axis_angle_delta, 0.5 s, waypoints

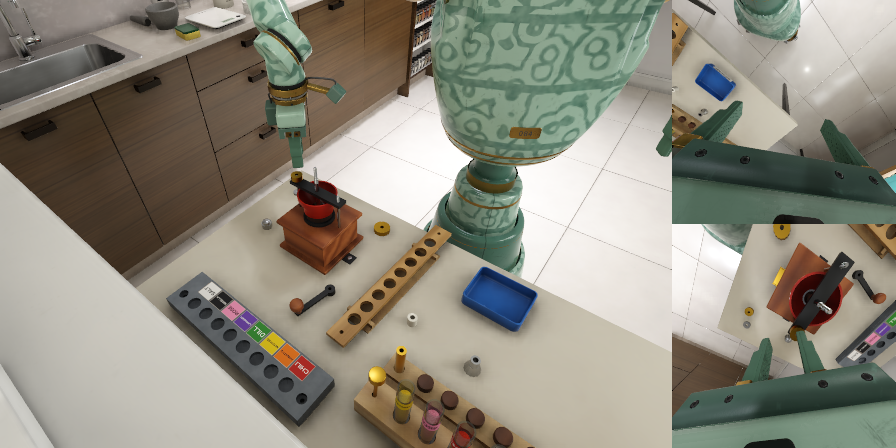R 263 -450 196, -1 0 -100, 98 20 -1, 35. L 363 181 308, 0 1 -100, 0 100 1, 110. Base. Camera 917 -271 654, -71 -12 -70, -13 99 -4

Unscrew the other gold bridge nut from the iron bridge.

right position: 2.2 0.0 -1.2; rotation: -0.01 0.00 -1.00 16.1
left position: 0.0 0.0 0.0
base: 0.0 0.0 0.0
